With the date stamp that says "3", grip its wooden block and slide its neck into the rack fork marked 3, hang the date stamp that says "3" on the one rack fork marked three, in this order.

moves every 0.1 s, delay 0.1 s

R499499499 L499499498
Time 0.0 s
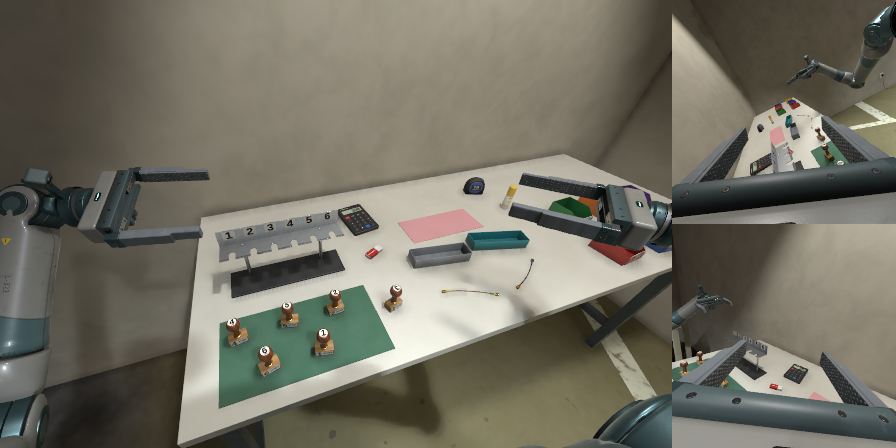C539 R588570355418507557558502582128e640623255 L439572350598507520517530406128e380618270

L504499497498500501500
L512499496494499503500
L523499493489498506500
L534499491483497509500
L541499488480496511500
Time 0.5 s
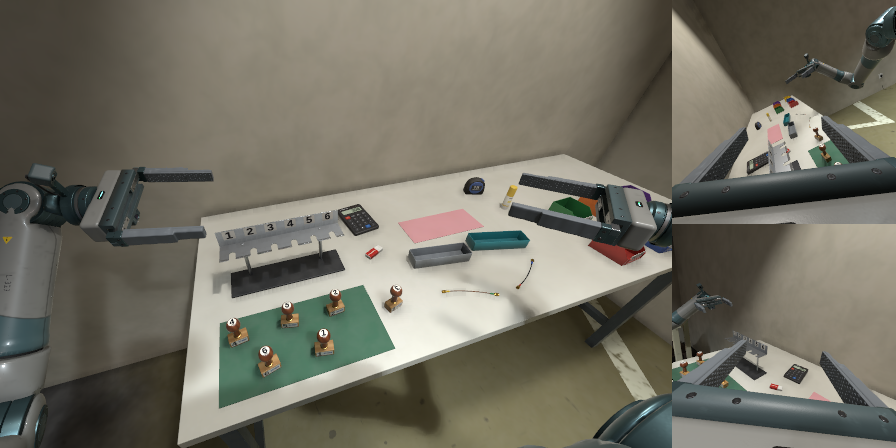C539 R588570355418507557558502582128e640623255 L442572349597511520517525405128e380618270

L545499487478495512500
L546501486478494512500
L546502486478493512487
L547505485479492512500
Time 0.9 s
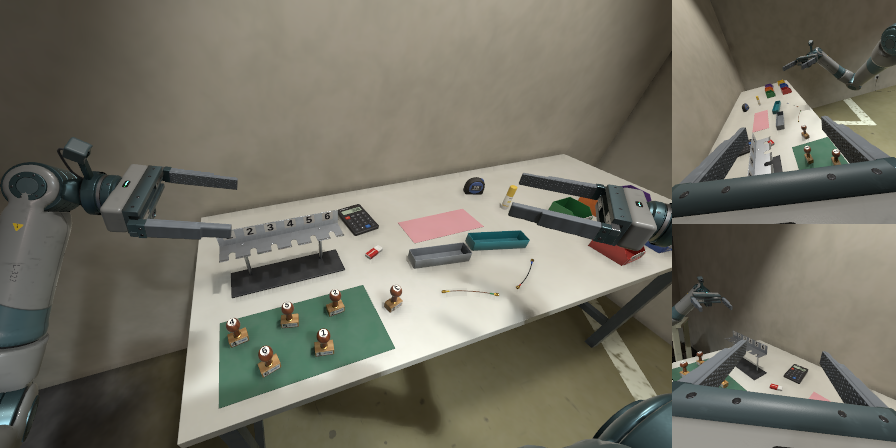C539 R588570356418507557558502582128e640623255 L456572346594527520519505402128e378612273

L547507485479491512489e507478523
L548511484480489513500e511479524
L549514483481488513488
L550519482483486514500
